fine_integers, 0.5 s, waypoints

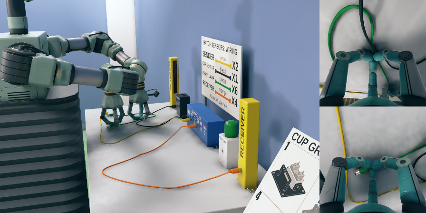R 346 193 5, 3 2 -100, 91 -41 2, 2, tips 0 -10 130, 6 3 128, -9 6 130. L 470 267 0, -1 0 -100, 64 -77 0, 1, tips 0 11 132, 7 -3 132, -7 -4 133. Base. Camera 242 -1378 530, 19 94 -27, 98 -20 -3
34585,19329,536,-26369,-17038,-557,217,0,-1016,13018,585,293,12842,-898,555,13028,46976,26696,-28,-29506,-10721,73,132,0,1061,13223,700,-337,13243,-663,-371,13291,0,0,0

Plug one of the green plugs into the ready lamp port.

34579,19357,3639,-26482,-16934,-647,0,0,-921,13141,617,359,13072,-592,328,12970,46974,26677,-106,-29487,-10716,68,0,0,1063,13246,455,-269,13063,-626,-283,13231,4,19,0
